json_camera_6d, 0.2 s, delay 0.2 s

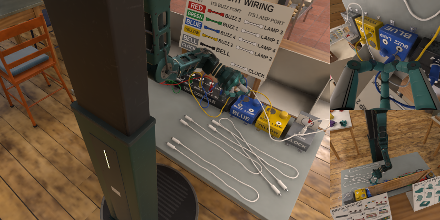R 331 -71 1024, 71 47 52, -38 -37 85, 0, tips 0 -10 137, 5 3 134, -9 5 138. Base. Camera 781, 1 -71 -70
{"arm": {"position": [0.331, -0.071, 1.024], "rotation": [-0.587, 0.805, 0.085, -0.381, -0.368, 0.848], "gripper": 0.000, "thumb": [0.000, -0.010, 0.137], "index": [0.005, 0.003, 0.134], "middle": [-0.009, 0.005, 0.138]}, "base": [0.000, 0.000, 0.000]}

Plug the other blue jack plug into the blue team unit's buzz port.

{"arm": {"position": [0.330, -0.066, 1.027], "rotation": [-0.587, 0.805, 0.085, -0.381, -0.368, 0.848], "gripper": 0.001, "thumb": [0.000, 0.005, 0.126], "index": [-0.008, -0.005, 0.122], "middle": [0.010, -0.006, 0.120]}, "base": [0.000, 0.000, 0.000]}
